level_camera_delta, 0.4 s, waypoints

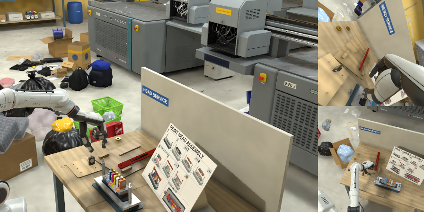R -274 900 1620, 27 89 -37, 81 0 58, 25, tips 21 34 176, 22 100 178, 9 61 105, -14 57 94, -31 55 84. Base. Camera 1055, 1 39 92, 100 -3 0

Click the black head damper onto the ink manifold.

R455552578499500501499t500500500i500499500m500500500r500500499l500500500 B500500500
